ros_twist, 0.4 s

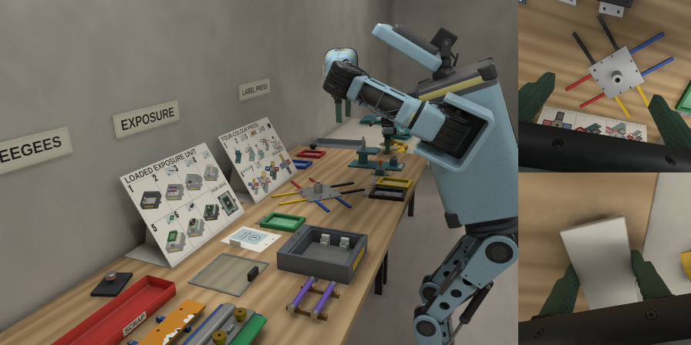R 372 -648 29, 0 0 -100, 27 -96 0, 57. L 429 -52 311, 0 0 -100, 0 100 0, 110. Base. Camera -20 1478 609, 46 -83 -31, -88 -46 -6

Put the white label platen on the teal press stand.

right_twist: {linear: {x: -0.015, y: 0.028, z: 0.093}, angular: {x: 0.00, y: 0.00, z: -0.07}}
right_gripper: {position: 0.048}
left_twist: {linear: {x: 0.000, y: 0.000, z: 0.000}, angular: {x: 0.00, y: 0.00, z: 0.00}}
left_gripper: {position: 0.110}
cmd_vel: {linear: {x: 0.000, y: 0.000}, angular: {z: 0.000}}
